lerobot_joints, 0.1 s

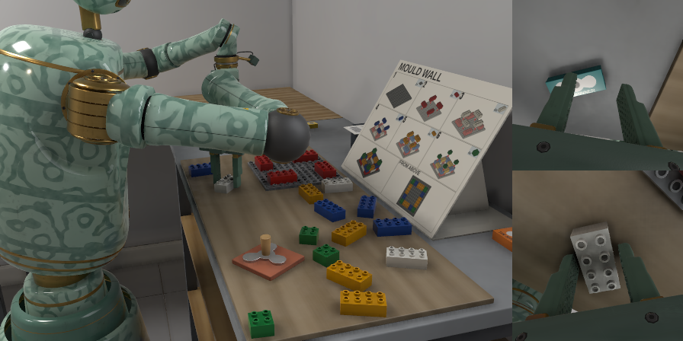R joints 95 26 -84 127 123 -119 97, 386 -66 28, -1 0 -100, 69 -72 0, 41. L joints 94 55 -63 109 140 -137 -84, 509 283 111, 0 -1 -100, -14 -99 1, 41. Torso joints 186. Base. Camera 63 -1149 459, 32 88 -34, 93 -35 -3
{"right_j1.pos": 94.5, "right_j2.pos": 26.0, "right_j3.pos": -84.2, "right_j4.pos": 126.6, "right_j5.pos": 123.2, "right_j6.pos": -119.5, "right_j7.pos": 96.6, "right_grip.pos": 38, "left_j1.pos": 93.5, "left_j2.pos": 55.3, "left_j3.pos": -63.3, "left_j4.pos": 108.9, "left_j5.pos": 140.4, "left_j6.pos": -136.6, "left_j7.pos": -84.4, "left_grip.pos": 38, "t1.pos": 186.0, "forward.pos": 0.0, "left.pos": 0.0, "turn_left.pos": 0.0}

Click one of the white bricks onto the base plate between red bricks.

{"right_j1.pos": 94.6, "right_j2.pos": 26.0, "right_j3.pos": -84.2, "right_j4.pos": 126.5, "right_j5.pos": 123.3, "right_j6.pos": -119.5, "right_j7.pos": 96.5, "right_grip.pos": 1, "left_j1.pos": 93.5, "left_j2.pos": 55.3, "left_j3.pos": -63.3, "left_j4.pos": 108.9, "left_j5.pos": 140.4, "left_j6.pos": -136.6, "left_j7.pos": -84.4, "left_grip.pos": 38, "t1.pos": 186.0, "forward.pos": -0.2, "left.pos": 0.0, "turn_left.pos": 0.0}
